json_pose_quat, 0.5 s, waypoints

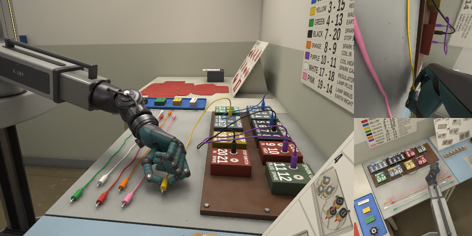R 702 -303 19, 4 -83 -56, 100 4 0, 0, tips 18 36 104, 19 59 104, 7 33 79, -8 29 72, -17 31 62. Base. Camera 829 -762 314, -19 93 -30, 98 20 -2
{"arm": {"position": [0.702, -0.303, 0.019], "rotation": [0.341, 0.610, 0.637, -0.325], "gripper": 0.000, "thumb": [0.018, 0.036, 0.104], "index": [0.019, 0.059, 0.104], "middle": [0.007, 0.033, 0.079], "ring": [-0.008, 0.029, 0.072], "little": [-0.017, 0.031, 0.062]}, "base": [0.000, 0.000, 0.000]}

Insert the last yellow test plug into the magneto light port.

{"arm": {"position": [0.703, -0.303, 0.030], "rotation": [0.342, 0.610, 0.637, -0.326], "thumb": [0.018, 0.038, 0.103], "index": [0.019, 0.057, 0.103], "middle": [0.007, 0.033, 0.076], "ring": [-0.008, 0.029, 0.068], "little": [-0.016, 0.031, 0.062]}}
